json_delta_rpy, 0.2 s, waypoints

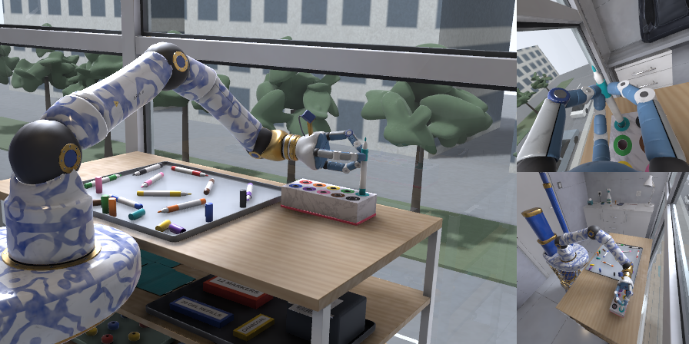R 702 -162 916, 30 -96 0, -57 -18 -80, 7, tips 0 -11 143, 14 8 146, -7 -2 142. Base. Camera -383 -937 1222, 68 69 -25, 71 -70 2

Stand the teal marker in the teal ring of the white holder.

{"arm": {"position": {"x": -0.4, "y": -0.3, "z": -0.7}, "rotation": {"roll": -0.1, "pitch": -0.2, "yaw": 0.0}, "thumb": {"thumb_x": 0.0, "thumb_y": 12.2, "thumb_z": -7.1}, "index": {"index_x": -24.3, "index_y": -19.7, "index_z": -18.4}, "middle": {"middle_x": 24.0, "middle_y": 4.0, "middle_z": -13.0}}}
